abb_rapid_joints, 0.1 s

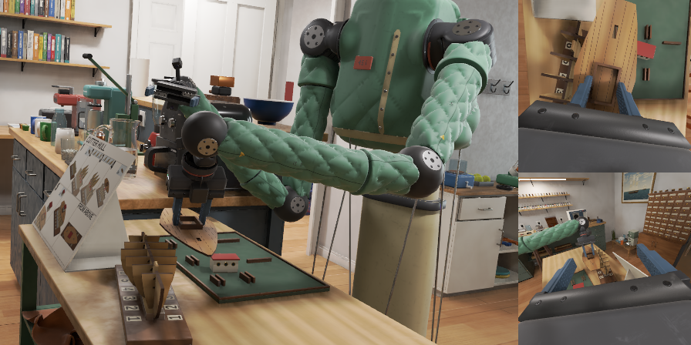R joints 12 -4 29 129 64 -84 129, 680 -309 395, 78 63 -7, 63 -76 15, 110. L joints 52 12 -41 63 66 -101 92, 911 30 168, -25 -38 -89, -84 54 1, 44. Torso joints 901. Base. Camera 1767 903 466, -77 -62 -15, -64 76 9
T_ROB_R: MoveAbsJ [11.5,-4.4,29.0,129.3,64.1,-83.7,128.7], vmax, fine, tool0;
T_ROB_R: g_MoveTo 110.0;
T_ROB_L: MoveAbsJ [52.3,12.2,-41.2,63.5,66.4,-101.2,92.4], vmax, fine, tool0;
T_ROB_L: g_MoveTo 44.0;
Set_torso [901.2];
Set_base [0.0,0.0,0.0];

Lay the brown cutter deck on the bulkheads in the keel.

T_ROB_R: MoveAbsJ [11.5,-4.4,29.1,129.4,64.1,-83.8,128.7], vmax, fine, tool0;
T_ROB_L: MoveAbsJ [55.0,10.8,-41.6,56.6,65.8,-100.3,87.4], vmax, fine, tool0;
T_ROB_L: g_MoveTo 34.2;
